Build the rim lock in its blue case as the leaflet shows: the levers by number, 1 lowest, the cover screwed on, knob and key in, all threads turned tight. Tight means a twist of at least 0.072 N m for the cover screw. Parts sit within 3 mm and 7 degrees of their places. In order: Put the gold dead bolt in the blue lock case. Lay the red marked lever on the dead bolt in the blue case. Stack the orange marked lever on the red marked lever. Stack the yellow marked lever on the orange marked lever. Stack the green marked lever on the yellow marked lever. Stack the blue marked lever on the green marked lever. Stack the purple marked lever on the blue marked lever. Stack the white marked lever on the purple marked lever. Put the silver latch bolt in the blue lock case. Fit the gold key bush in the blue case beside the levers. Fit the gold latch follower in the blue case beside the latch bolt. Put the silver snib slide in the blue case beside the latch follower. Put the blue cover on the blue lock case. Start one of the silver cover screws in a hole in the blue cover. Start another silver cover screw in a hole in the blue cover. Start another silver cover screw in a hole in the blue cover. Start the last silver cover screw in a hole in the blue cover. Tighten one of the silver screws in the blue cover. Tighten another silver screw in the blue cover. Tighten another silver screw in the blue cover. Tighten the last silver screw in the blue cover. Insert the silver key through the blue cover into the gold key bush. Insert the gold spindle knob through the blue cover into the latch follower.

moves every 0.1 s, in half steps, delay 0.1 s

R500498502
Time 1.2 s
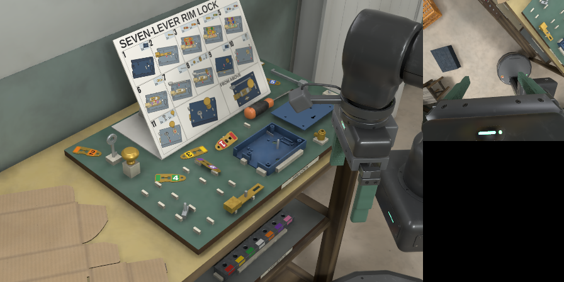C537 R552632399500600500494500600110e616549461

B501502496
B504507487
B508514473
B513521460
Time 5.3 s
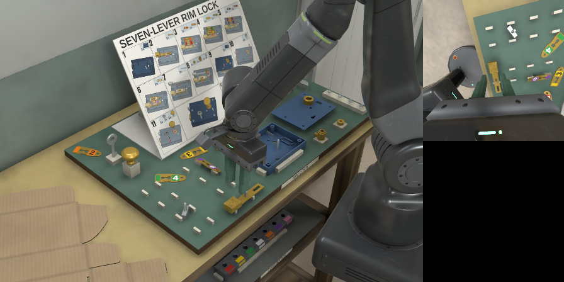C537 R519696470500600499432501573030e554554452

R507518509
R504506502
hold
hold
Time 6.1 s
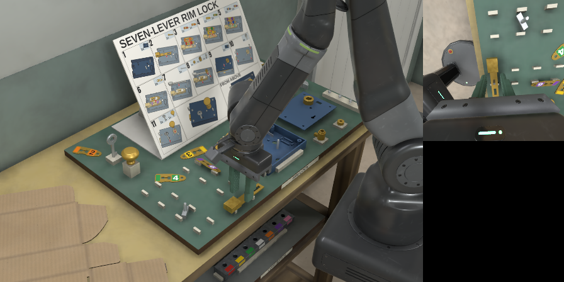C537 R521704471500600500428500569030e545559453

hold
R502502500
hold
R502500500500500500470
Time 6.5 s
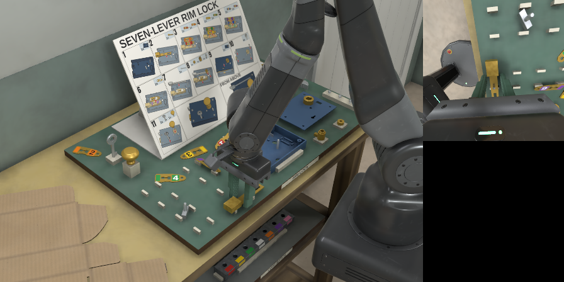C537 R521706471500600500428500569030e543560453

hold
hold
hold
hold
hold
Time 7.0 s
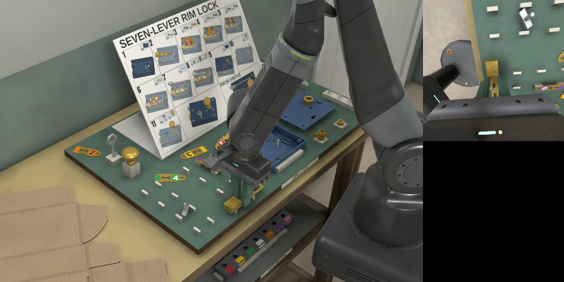C537 R521707471500600500428500569017e543560453

R500494500
R500484500
R505476511
R515472530
R524472555
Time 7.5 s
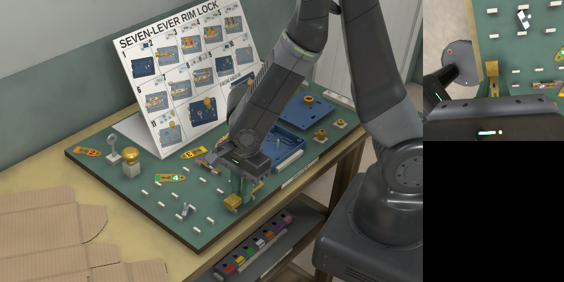C537 R521703473500600500428500569017e548557455

R532478578
R534484592
R536488596
R538492593
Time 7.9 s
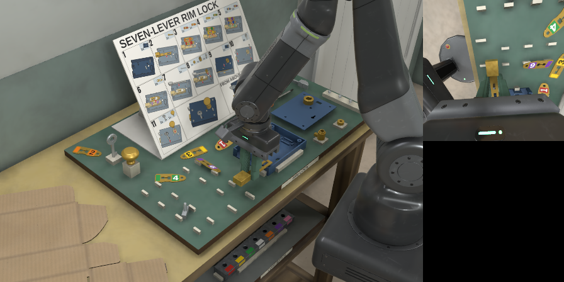C537 R528699490500600499428501569017e554555466

R535494586
R528500572
R521506551
R511508527
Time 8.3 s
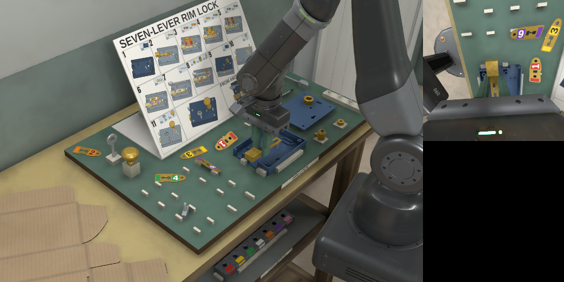C537 R535699508500600500428500569017e556556475

R505504511
hold
hold
hold
hold
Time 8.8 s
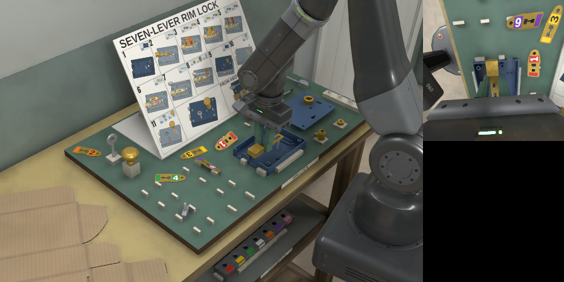C537 R536699509500600500428500569017e556557476

hold
R502498498
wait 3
R502504500
R502510500500498500500
R500514500
R500516498
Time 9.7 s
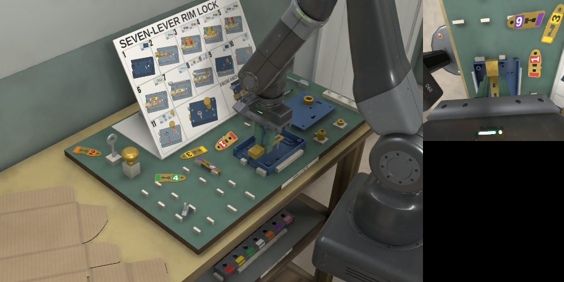C537 R536701509501600500427500569017e554558477

R502518498
R502522498
R502524500
R500520498
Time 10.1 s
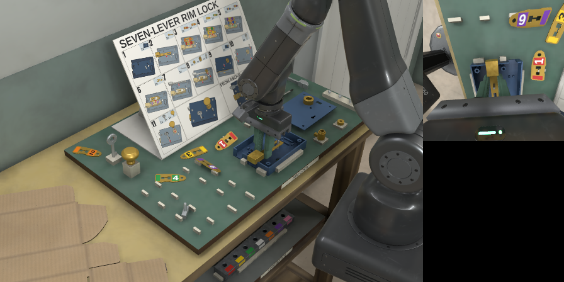C537 R536706509500600500427500569017e549561480

R500512498
hold
hold
R502500500500500500510
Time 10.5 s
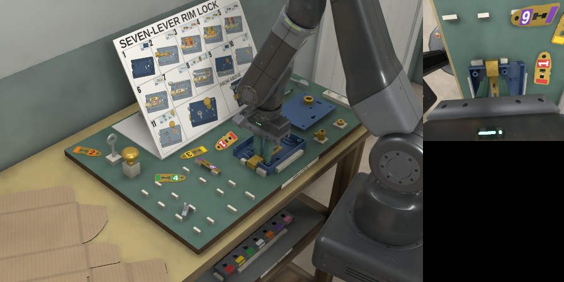C537 R536708509501600500427500569017e548562481

R502500500500500500508
hold
hold
R500496498
R500484498
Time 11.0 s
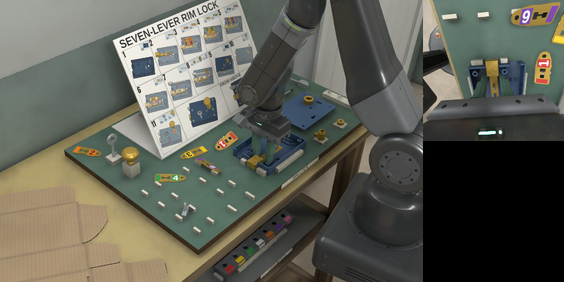C537 R536708509501600500427500569025e548562481

R502472500
R502458500
R498452500500506500540
R483460510504536502540
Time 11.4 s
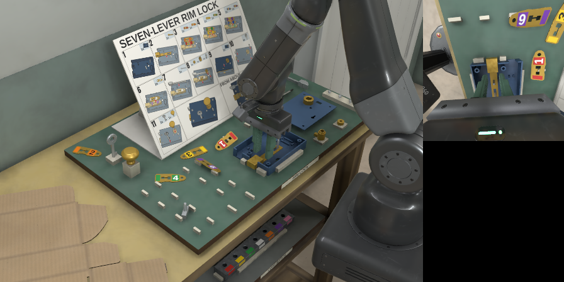C537 R536701509500600500428500569025e555557476

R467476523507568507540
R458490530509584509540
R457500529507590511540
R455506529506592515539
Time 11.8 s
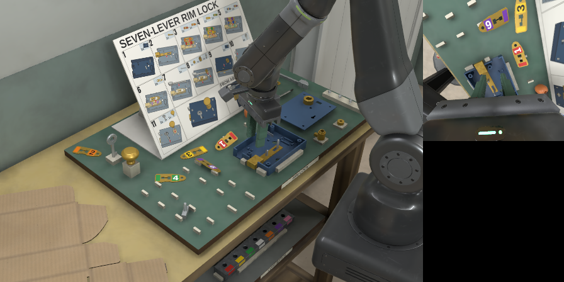C537 R527697515496600507479493597064e555557476

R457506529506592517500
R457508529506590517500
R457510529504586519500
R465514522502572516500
